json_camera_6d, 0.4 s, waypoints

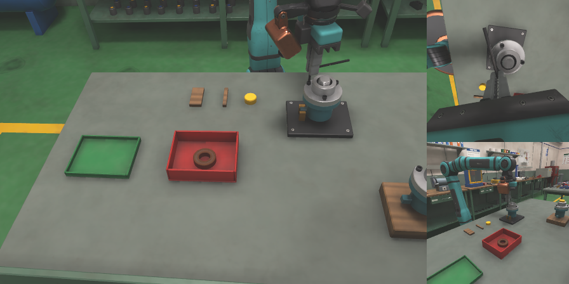R 221 -166 845, 7 68 73, 25 70 -67, 4. Camera 662, -7 -68 -73
{"arm": {"position": [0.221, -0.166, 0.845], "rotation": [0.967, -0.223, 0.122, 0.246, 0.696, -0.674], "gripper": 0.004}}

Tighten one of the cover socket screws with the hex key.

{"arm": {"position": [0.218, -0.167, 0.847], "rotation": [0.317, -0.703, 0.636, 0.946, 0.186, -0.265], "gripper": 0.000}}
